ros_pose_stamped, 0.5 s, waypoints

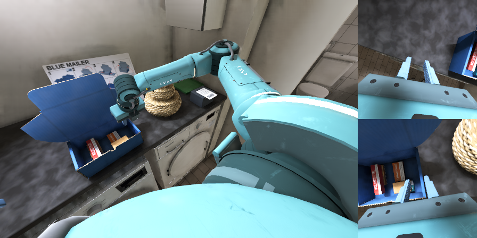R 505 -151 123, 44 3 -90, 5 -100 -1, 35. L 443 250 125, 43 4 -90, 10 -99 1, 33. Base. Head -43 44. Camera 89 -56 484, 53 -49 -69, -68 -73 0
right_pose: {position: {x: 0.5048, y: -0.1510, z: 0.1227}, orientation: {x: -0.974, y: -0.022, z: -0.226, w: 0.009}}
right_gripper: {position: 0.0353}
left_pose: {position: {x: 0.4427, y: 0.2500, z: 0.1247}, orientation: {x: -0.974, y: -0.050, z: -0.219, w: 0.007}}
left_gripper: {position: 0.0332}
base: {forward: 0.0000, left: 0.0000, turn_left: 0.000}
head: {pan: -0.751, tilt: 0.768}

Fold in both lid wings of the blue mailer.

right_pose: {position: {x: 0.5048, y: -0.1513, z: 0.1227}, orientation: {x: -0.974, y: -0.022, z: -0.226, w: 0.009}}
left_pose: {position: {x: 0.4433, y: 0.2496, z: 0.1249}, orientation: {x: -0.975, y: -0.047, z: -0.219, w: 0.013}}
base: {forward: 0.0072, left: 0.0224, turn_left: -0.052}
